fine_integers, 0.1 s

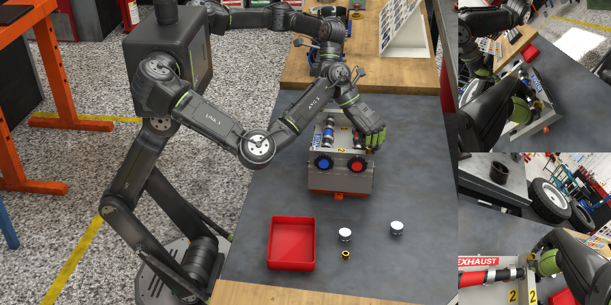R 597 -107 167, 0 1 -100, 88 -47 0, 5, tips 15 33 124, 15 63 126, 6 44 74, -10 40 66, -21 39 60. L 449 109 167, 0 0 -100, 4 100 0, 3, tips 14 -34 123, 15 -60 125, 7 -43 70, -10 -40 62, -21 -39 55. Base. Camera 560 -1371 1026, -23 79 -57, 97 22 -7
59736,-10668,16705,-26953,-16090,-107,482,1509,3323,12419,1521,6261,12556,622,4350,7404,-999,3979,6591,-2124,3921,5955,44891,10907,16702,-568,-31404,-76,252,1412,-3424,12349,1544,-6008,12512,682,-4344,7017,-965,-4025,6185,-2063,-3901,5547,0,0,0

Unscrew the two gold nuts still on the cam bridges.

59670,-10671,16600,-25370,-18490,57,0,1809,5823,11419,2021,3761,11456,620,4380,7085,-1000,3979,6292,-2118,3920,5670,44775,10992,16687,6103,-30788,-57,0,1812,-5324,11649,1944,-3908,11612,682,-4344,6717,-965,-4025,5885,-2063,-3901,5347,-3,11,3
